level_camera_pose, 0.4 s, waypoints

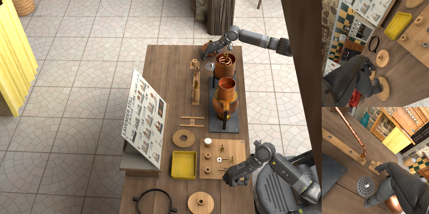R 226 1578 1756, -4 100 0, -100 -4 9, 96, tips 15 -11 123, 24 104 125, 6 104 125, -10 41 66, -21 39 59. L 243 1490 838, -3 94 -34, 100 0 -9, 14, tips 17 -27 106, 18 -68 108, 6 -44 74, -10 -40 66, -22 -39 60. Base. Camera 1636, -4 75 66, 100 5 0
R557894689496600500400496509096t500500500i500500500m500500500r500500500l500500500 L561872459497594466600500491014t500500500i500500500m500500500r500500500l500500500 B500500500

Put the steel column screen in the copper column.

R557896689496600500400496509089t500508501i500494500m500496500 L561872459496594466599500490014r500501499 B500501500
